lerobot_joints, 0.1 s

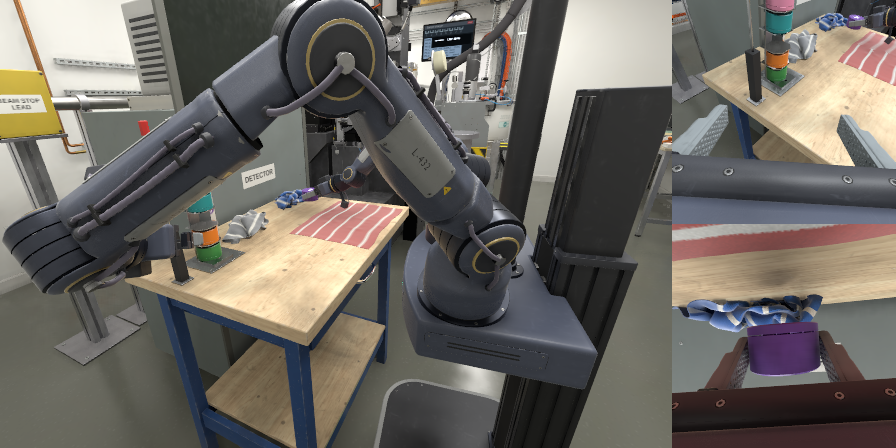R joints 46 44 22 102 -6 -34 148, 613 -445 893, 89 -22 -41, 24 97 0, 66. L joints 28 34 -9 77 56 79 -120, 558 330 1033, 43 -81 -39, -88 -47 -1, 110. Torso joints 503. Base. Camera 121 686 1247, 30 -88 -37, -95 -31 -3
{"right_j1.pos": 46.2, "right_j2.pos": 43.6, "right_j3.pos": 21.7, "right_j4.pos": 102.0, "right_j5.pos": -6.3, "right_j6.pos": -34.1, "right_j7.pos": 147.9, "right_grip.pos": 60, "left_j1.pos": 28.4, "left_j2.pos": 34.3, "left_j3.pos": -8.7, "left_j4.pos": 76.6, "left_j5.pos": 56.1, "left_j6.pos": 79.0, "left_j7.pos": -120.3, "left_grip.pos": 100, "t1.pos": 503.0, "forward.pos": 0.0, "left.pos": 0.0, "turn_left.pos": 0.0}

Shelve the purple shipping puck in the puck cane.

{"right_j1.pos": 41.6, "right_j2.pos": 40.2, "right_j3.pos": 20.8, "right_j4.pos": 106.3, "right_j5.pos": 0.5, "right_j6.pos": -36.3, "right_j7.pos": 145.2, "right_grip.pos": 55, "left_j1.pos": 28.4, "left_j2.pos": 34.3, "left_j3.pos": -8.7, "left_j4.pos": 76.6, "left_j5.pos": 56.1, "left_j6.pos": 79.0, "left_j7.pos": -120.3, "left_grip.pos": 100, "t1.pos": 503.0, "forward.pos": 0.0, "left.pos": 0.0, "turn_left.pos": 0.0}
